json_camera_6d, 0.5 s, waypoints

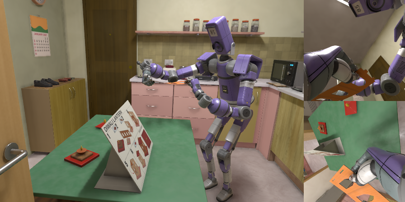R -11 -145 1428, 46 23 -86, -33 94 8, 0, tips 16 38 124, 21 49 125, 4 49 125, -13 47 122. L 270 -136 1461, -48 -19 86, 2 97 23, 0, tips 15 -40 124, 22 -51 126, 4 -51 123, -13 -48 122. Base. Camera 1303, 2 -97 -25
{"right": {"position": [-0.011, -0.145, 1.428], "rotation": [-0.826, -0.242, -0.508, -0.326, 0.942, 0.081], "gripper": 0.000, "thumb": [0.016, 0.038, 0.124], "index": [0.021, 0.049, 0.125], "middle": [0.004, 0.049, 0.125], "ring": [-0.013, 0.047, 0.122]}, "left": {"position": [0.270, -0.136, 1.461], "rotation": [0.878, -0.130, 0.460, 0.023, 0.973, 0.230], "gripper": 0.000, "thumb": [0.015, -0.040, 0.124], "index": [0.022, -0.051, 0.126], "middle": [0.004, -0.051, 0.123], "ring": [-0.013, -0.048, 0.122]}, "base": [0.000, 0.000, 0.000]}

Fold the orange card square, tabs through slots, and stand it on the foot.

{"right": {"position": [-0.019, -0.156, 1.429], "rotation": [-0.673, -0.584, -0.454, -0.628, 0.775, -0.066], "gripper": 0.000, "thumb": [0.017, 0.064, 0.112], "index": [0.018, 0.029, 0.114], "middle": [0.004, 0.047, 0.125], "ring": [-0.011, 0.042, 0.119]}, "left": {"position": [0.250, -0.137, 1.439], "rotation": [0.845, -0.438, 0.306, 0.317, 0.872, 0.373], "gripper": 0.000, "thumb": [0.018, -0.068, 0.112], "index": [0.019, -0.033, 0.118], "middle": [0.004, -0.048, 0.122], "ring": [-0.012, -0.043, 0.120]}, "base": [0.000, 0.000, 0.000]}
